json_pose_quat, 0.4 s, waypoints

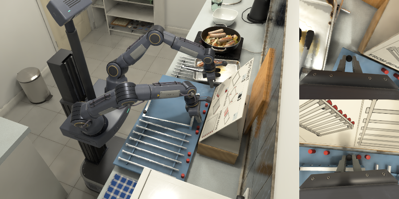R 631 52 107, 34 5 -94, 17 -99 0, 19. L 634 345 103, 20 7 -98, 34 -94 0, 19. Base. Camera 744 -814 1164, -29 62 -73, 92 38 -5
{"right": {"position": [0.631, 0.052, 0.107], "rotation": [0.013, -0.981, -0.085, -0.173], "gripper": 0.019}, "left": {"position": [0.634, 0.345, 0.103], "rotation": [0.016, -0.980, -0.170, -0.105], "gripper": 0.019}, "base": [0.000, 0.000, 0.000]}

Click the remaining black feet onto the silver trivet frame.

{"right": {"position": [0.594, 0.026, 0.123], "rotation": [0.015, -0.982, -0.080, -0.172], "gripper": 0.000}, "left": {"position": [0.552, 0.308, 0.122], "rotation": [0.024, -0.971, -0.213, -0.101], "gripper": 0.000}}
